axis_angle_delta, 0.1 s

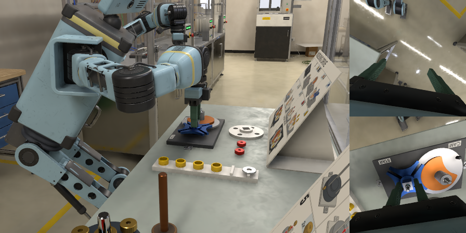R 429 -286 55, 0 0 -100, 32 95 0, 32. L 406 261 176, 0 1 -100, 0 100 1, 110. Base. Camera 310 -1318 422, 5 95 -32, 100 -5 -1

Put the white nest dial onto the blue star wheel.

right position: 0.5 0.1 2.9; rotation: 0.09 -0.41 0.91 0.3
left position: 0.0 0.0 0.0
base: 0.0 0.0 0.0
